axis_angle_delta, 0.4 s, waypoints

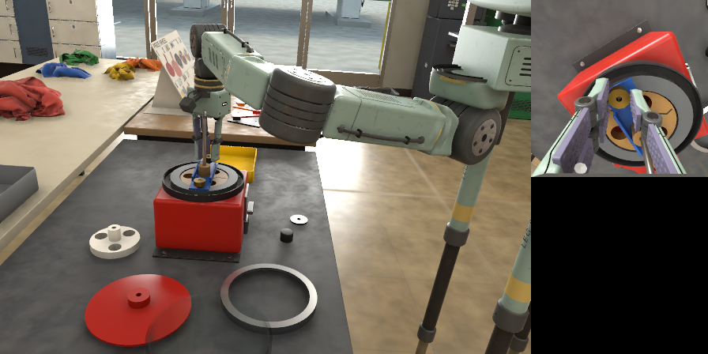R 712 -144 177, 0 0 -100, -87 49 0, 23. Base. Camera 568 794 554, 1 -91 -42, -100 -4 6

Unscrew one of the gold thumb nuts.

position: 0.1 0.1 0.0; rotation: 0.00 -0.01 -1.00 44.7; gripper: 3.8
